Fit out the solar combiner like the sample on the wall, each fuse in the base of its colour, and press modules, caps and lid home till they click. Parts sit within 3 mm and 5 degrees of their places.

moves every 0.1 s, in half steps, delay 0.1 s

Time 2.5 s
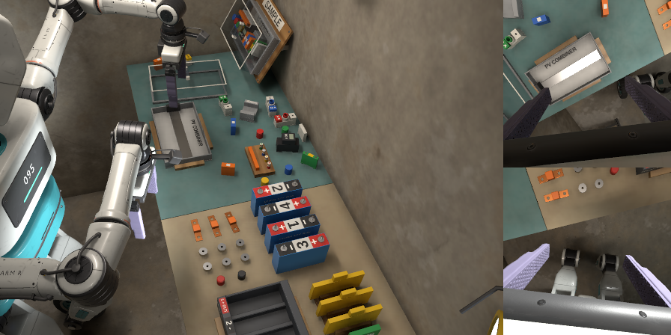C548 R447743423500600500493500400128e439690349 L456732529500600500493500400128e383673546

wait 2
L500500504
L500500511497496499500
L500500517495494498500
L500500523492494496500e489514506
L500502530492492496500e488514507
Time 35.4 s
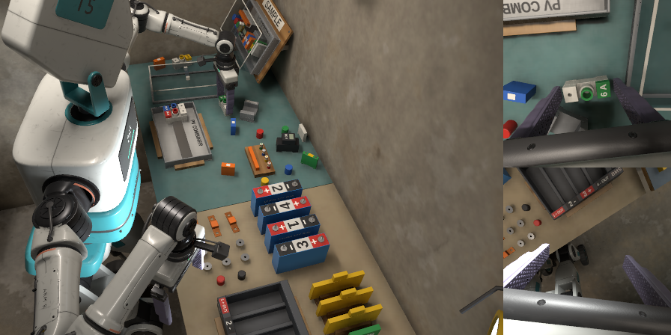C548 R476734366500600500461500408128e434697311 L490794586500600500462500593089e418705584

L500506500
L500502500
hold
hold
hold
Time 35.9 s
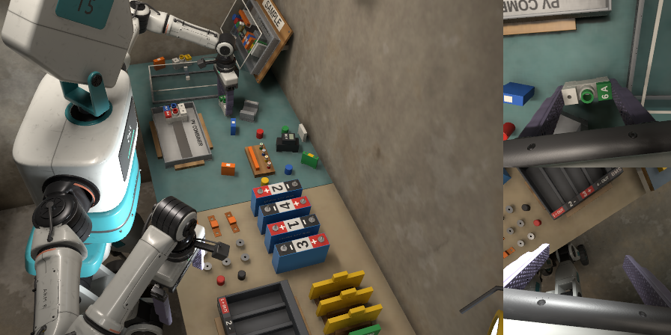C548 R476734366500600500461500408128e434697311 L490795586500600500462500593075e418705584

L500498500
L500486500
L497470497500496500500
L482456487500482500500
L463448475500464500500
L440454460500438500500
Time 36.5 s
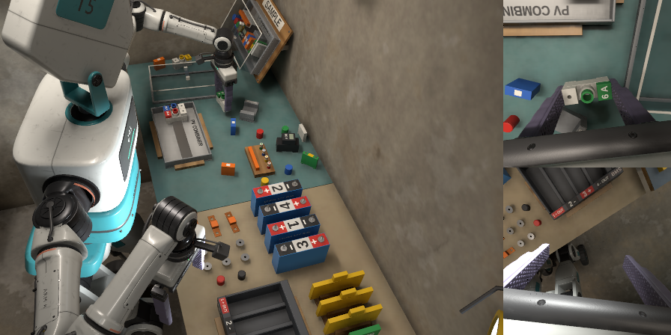C548 R476734366500600500461500408128e434697311 L486786583501600501449500586075e412702585

L423464448498418501500
L416470442498410501500e422484491
L411474439496408501500
L411480439496406501500
L414488440499408503500
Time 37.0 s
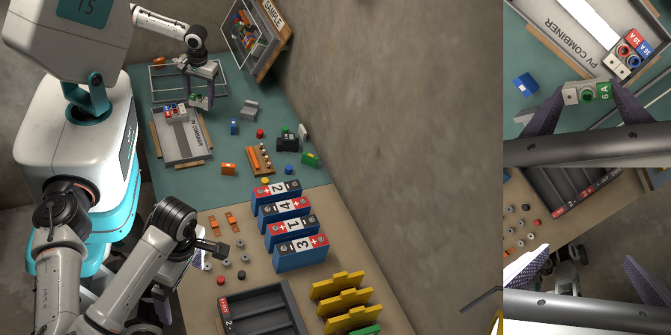C548 R476734366500600500461500408128e434697311 L460777566501600501401501511075e389697581

L425504447499420503500e436488477
L439522457498436501500
L462542473498460501500
L483554489498482501500
L495544498
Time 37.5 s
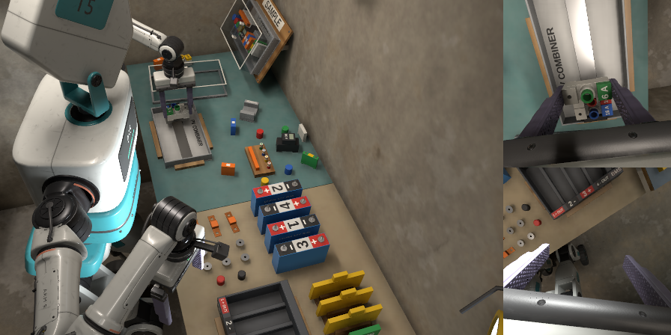C548 R476734366500600500461500408128e435697311 L449786558500600500405500470075e380694577

L500526500
L500510500
L500502500
L500500500
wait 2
L498502505
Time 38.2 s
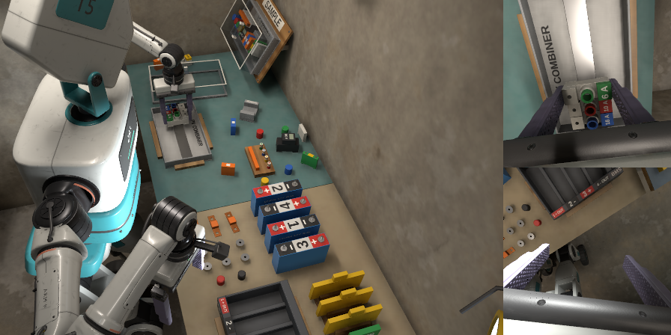C548 R476734366500600500461500408128e434697311 L449789558500600500405500470075e381694578

L496504508500498500500
L496508506
L499512503
L501518502
L500522500
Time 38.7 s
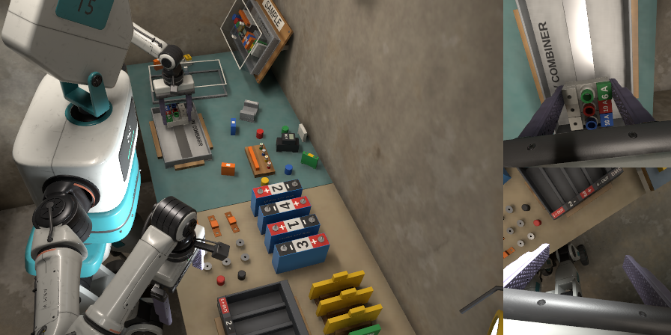C548 R476734366500600500461500408128e434697311 L448791559500600500405500469075e382693578

L498526501
L498530501
L498528501
L498524501
L498510501e496508500
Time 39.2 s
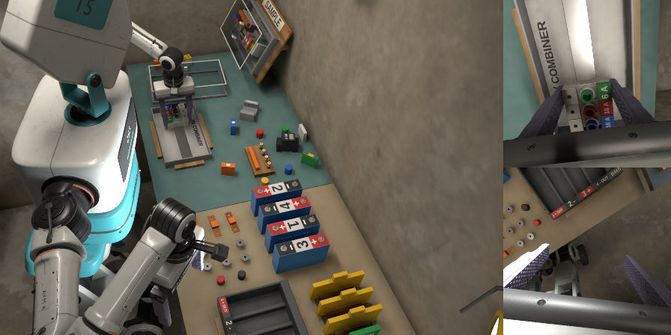C548 R476735365500600500461500408128e434697311 L448792559500600500405501469075e383693578

L498496501
L498494501
hold
hold
hold
L500494500501500502510
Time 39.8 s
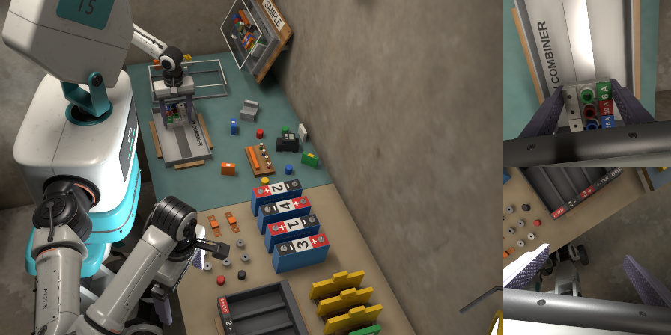C548 R476734366500600500461500408128e435697311 L448792559501600500405500469075e382694578

hold
hold
hold
L500498500
L500488500
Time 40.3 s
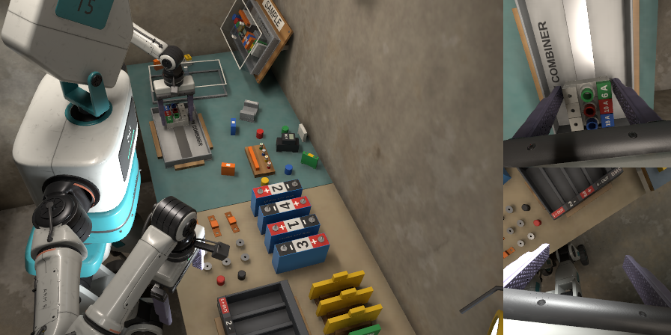C548 R476734366500600500461500408128e434697311 L448791559500600500405500469085e382694578

L499474503500496500500
L498462518500480500500
L497458537500462500505
L496466559500438500500e472502487
L496476574500418500500e477506489
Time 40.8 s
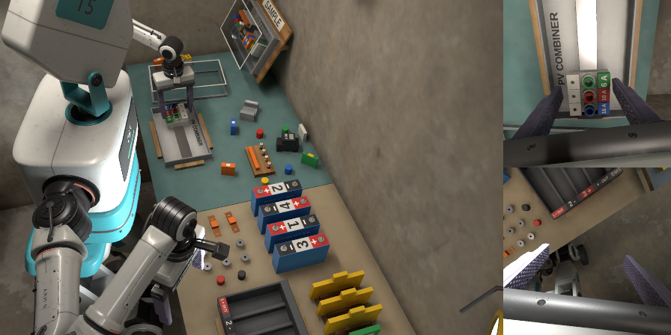C548 R476734366500600500461500408128e434697311 L448782565500600500414500450085e376693575

L495482583500410500500e489502493
L495484585500408500500e492502496
L495484585500408500500e500502500
L493488586500408500500e508500504
L494492588503408501500e511502507
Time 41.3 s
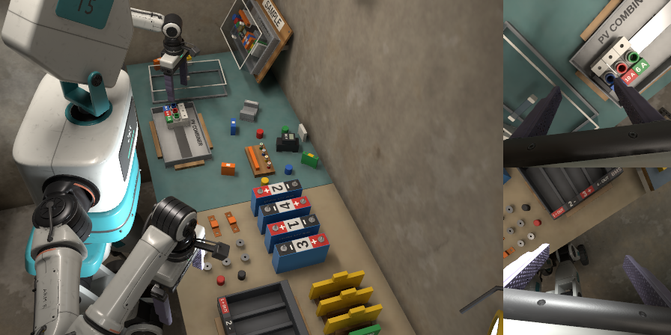C548 R476734366500600500461500408128e434697311 L446777588500600499483499401090e375694574

L496496587503408501500e516502509
L495498585502408499500e521504511
L493500586502408499500e524506512
L493500586500408500500e529508515
L495502585500408500500
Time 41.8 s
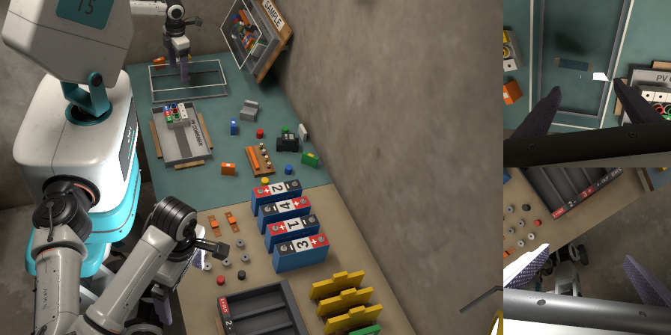C548 R476734366500600500461500408128e434697311 L445777612500600500566500425090e381696578

L495502585503408501500
L493504586503408501500
L494510588502408499500
L494516588502410499500
L496518581503414501500
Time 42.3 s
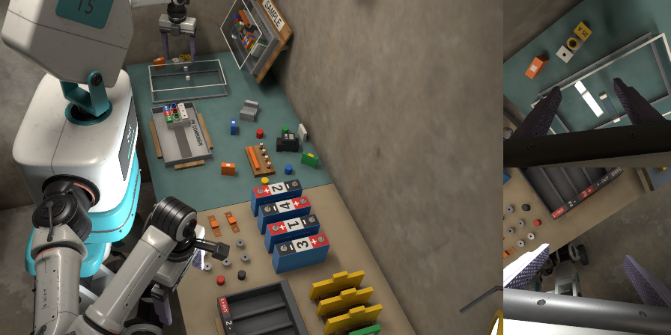C548 R476734366500600500461500408128e434697311 L444778636500600499600500504090e395698583

L495518572503422501500
L496512553503446501500
L499506530503470501500
L499504513503488501500
L500502504502496499500
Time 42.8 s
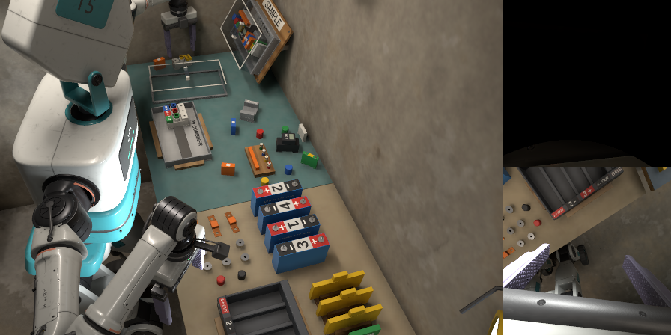C548 R476734366500600500461500408128e434697311 L443781650500600500584501554090e409702584

hold
hold
L498524501500502500500
L499548503
L501554502
